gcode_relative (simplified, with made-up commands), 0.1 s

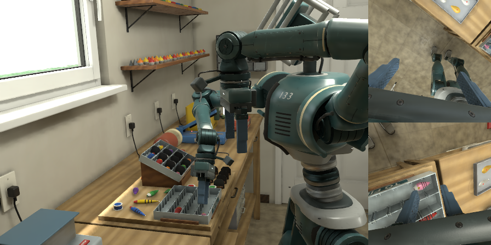R 354 -58 84, 15 39 -91, 33 85 42, 41. L 314 274 375, 0 0 -100, 0 -100 0, 110. Base. Camera 489 1078 603, -7 -97 -22, -100 9 -5

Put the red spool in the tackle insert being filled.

T1 G91 G1 X-0.3 Y-10.8 Z2.4 A-1.2 B0.1 C0.0 S40.8
